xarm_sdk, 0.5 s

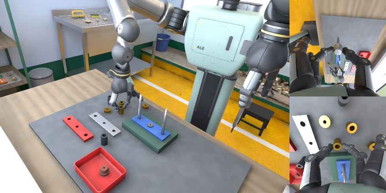R 513 -203 61, 0 0 -100, -99 12 0, 19, tips 0 -20 145, 23 97 134, 0 16 146, -23 97 134. L 519 213 295, 1 -1 -100, 99 -13 1, 20, tips 0 20 144, 23 -78 145, 0 -18 146, -23 -78 145. Base. Camera 998 221 532, -71 -46 -54, -59 81 8
right.set_servo_cartesian([513.2, -202.7, 61.3, 179.7, -0.3, -96.9])
right.set_gripper_position(127)
right.move_thumb(0.0, -20.2, 144.6)
right.move_index(23.0, 96.7, 134.1)
right.move_middle(0.0, 16.3, 146.0)
right.move_ring(-23.0, 97.0, 133.9)
left.set_servo_cartesian([518.6, 212.8, 295.5, 179.4, 0.3, 82.5])
left.set_gripper_position(136)
left.move_thumb(0.0, 20.3, 144.4)
left.move_index(23.0, -77.9, 144.8)
left.move_middle(0.0, -17.6, 146.4)
left.move_ring(-23.0, -78.0, 144.7)
base.move(0.0, 0.0, 0.0)

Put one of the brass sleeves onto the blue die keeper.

right.set_servo_cartesian([514.4, -176.8, 172.2, 179.7, -0.3, -96.9])
right.set_gripper_position(26)
right.move_thumb(0.0, -12.8, 142.1)
right.move_index(23.0, 87.6, 140.9)
right.move_middle(0.0, 4.1, 141.4)
right.move_ring(-23.0, 87.7, 140.4)
left.set_servo_cartesian([517.7, 212.7, 296.4, 179.4, 0.2, 82.5])
left.set_gripper_position(36)
left.move_thumb(0.0, 7.6, 139.6)
left.move_index(23.0, -78.8, 144.6)
left.move_middle(0.0, 1.2, 138.7)
left.move_ring(-23.0, -78.8, 144.6)
